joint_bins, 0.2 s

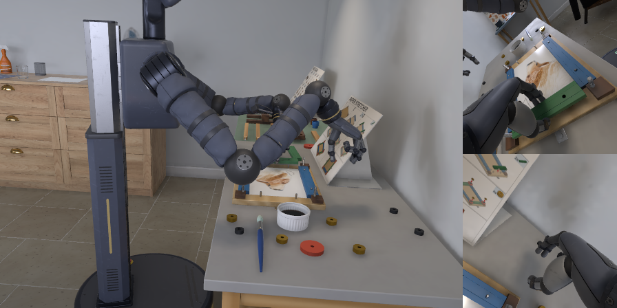R joints 39 33 -17 102 26 -96 29, 601 -300 154, 0 0 -100, 98 -18 0, 46, tips 15 17 124, 24 78 126, 6 78 125, -10 40 66, -21 39 60. L joints 52 21 -56 85 84 -80 -55, 490 3 55, -1 -2 -100, 27 96 -2, 31, tips 15 -24 124, 24 -70 125, 6 -70 125, -10 -42 56, -22 -41 51. Torso joints 620. Base. Camera 30 -1282 501, 21 93 -31, 98 -21 4

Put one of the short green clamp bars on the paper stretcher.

128 128 128 128 128 128 128 122 128 128 128 128 128 128 128 128 128 128 128 128 128 128 128 127 128 128 126 127 129 126 43 128 128 128 128 128 128 128 128 128 128 128 128 128 128 128 128 128 128 128
